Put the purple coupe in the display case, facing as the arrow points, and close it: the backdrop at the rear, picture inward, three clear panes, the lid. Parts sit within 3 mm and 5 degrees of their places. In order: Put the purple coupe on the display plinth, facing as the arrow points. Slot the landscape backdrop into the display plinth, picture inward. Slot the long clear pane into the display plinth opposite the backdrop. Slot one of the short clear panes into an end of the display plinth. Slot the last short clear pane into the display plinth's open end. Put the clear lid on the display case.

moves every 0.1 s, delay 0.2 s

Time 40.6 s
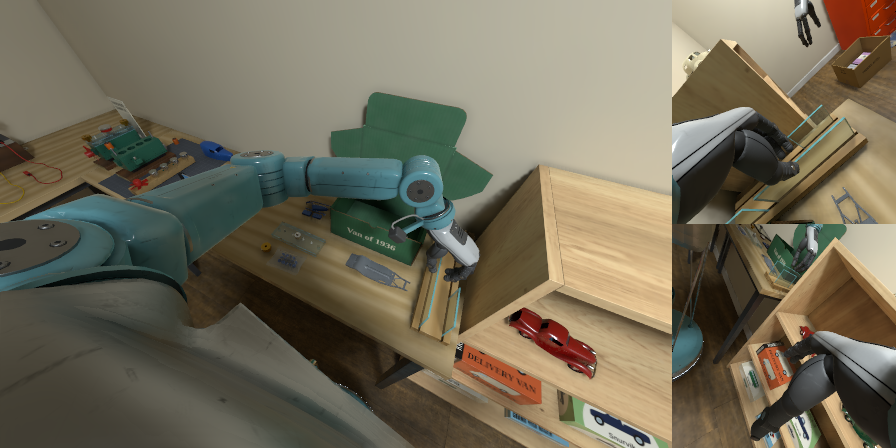C550 R605619193500600501493499600096t515488623i521606624m504606625e551582134 L555609308501600500412501548016t515468624i521438625m504438625e465566334 E535550

L499518499
L500515500500500500500
L500509500
hold
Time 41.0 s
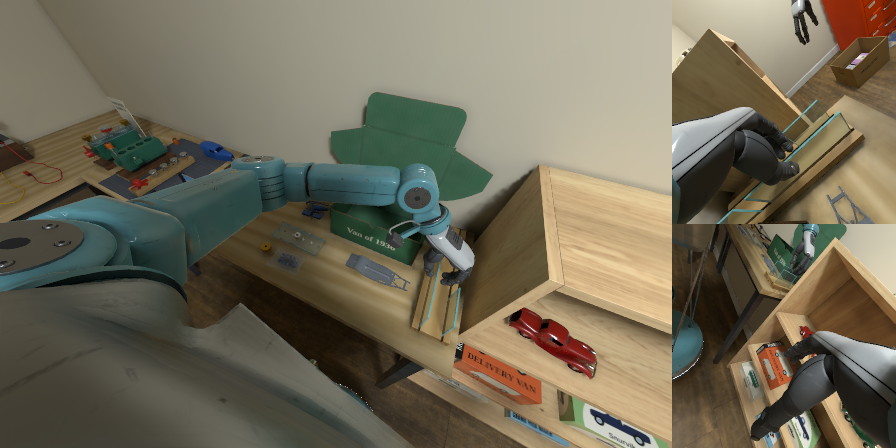C550 R605619193500600501493499600096t515488623i521606624m504606625e551582134 L555614308501600499413501549016t515468624i521438625m504438625e464569333 E535550

hold
L500500500
Lt501493500i500509499m501507500
Lt501490500m501510499
Li500509499
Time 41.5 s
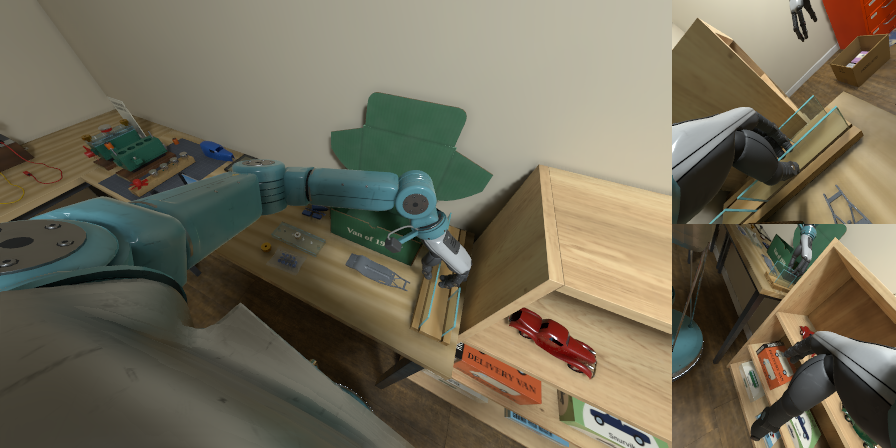C550 R605619193500600501493499600096t515488623i521606624m504606625e551582134 L555616308501600499412501548015t515468624i521438625m504438625e464570333 E535550

hold
Lt500496499i500504500m500502499
Lt501494498i500506499m500503498
Lt501491496i499508498m500504497
